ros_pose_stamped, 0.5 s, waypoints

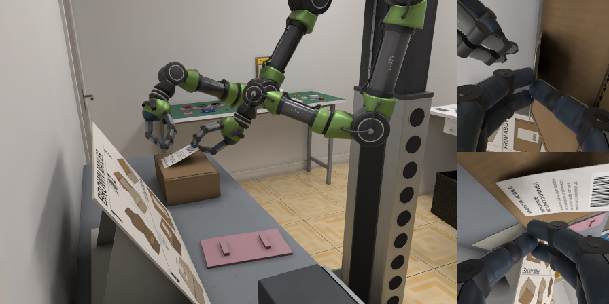R 681 -39 1065, 1 67 -75, -93 27 23, 0, tips 0 -5 144, 12 4 146, -12 4 146. L 582 -25 1050, 96 -2 -29, -29 0 -96, 0, tips 0 6 144, 12 -6 146, -12 -6 146. Base. Camera 842 988 1376, -32 -89 -32, -94 35 -4
right_pose: {position: {x: 0.6806, y: -0.0390, z: 1.0648}, orientation: {x: -0.529, y: 0.771, z: 0.290, w: 0.206}}
right_gripper: {position: 0.0000}
right_thumb: {thumb_x: 0.0000, thumb_y: -0.0046, thumb_z: 0.1443}
right_index: {index_x: 0.0115, index_y: 0.0035, index_z: 0.1463}
right_middle: {middle_x: -0.0115, middle_y: 0.0042, middle_z: 0.1462}
left_pose: {position: {x: 0.5823, y: -0.0245, z: 1.0496}, orientation: {x: -0.564, y: 0.573, z: -0.426, w: 0.415}}
left_gripper: {position: 0.0000}
left_thumb: {thumb_x: 0.0000, thumb_y: 0.0056, thumb_z: 0.1442}
left_index: {index_x: 0.0115, index_y: -0.0062, index_z: 0.1458}
left_middle: {middle_x: -0.0115, middle_y: -0.0057, middle_z: 0.1461}
base: {forward: 0.0000, left: 0.0000, turn_left: 0.000}

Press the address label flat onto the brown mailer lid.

right_pose: {position: {x: 0.6798, y: -0.0228, z: 1.0465}, orientation: {x: -0.528, y: 0.771, z: 0.291, w: 0.207}}
right_thumb: {thumb_x: 0.0000, thumb_y: -0.0041, thumb_z: 0.1443}
right_index: {index_x: 0.0115, index_y: 0.0028, index_z: 0.1456}
right_middle: {middle_x: -0.0115, middle_y: 0.0037, middle_z: 0.1460}
left_pose: {position: {x: 0.5767, y: -0.0250, z: 1.0411}, orientation: {x: -0.600, y: 0.611, z: -0.369, w: 0.361}}
left_thumb: {thumb_x: 0.0000, thumb_y: -0.0135, thumb_z: 0.1342}
left_index: {index_x: 0.0115, index_y: 0.0093, index_z: 0.1381}
left_middle: {middle_x: -0.0115, middle_y: 0.0121, middle_z: 0.1371}
base: {forward: -0.0002, left: -0.0001, turn_left: 0.000}
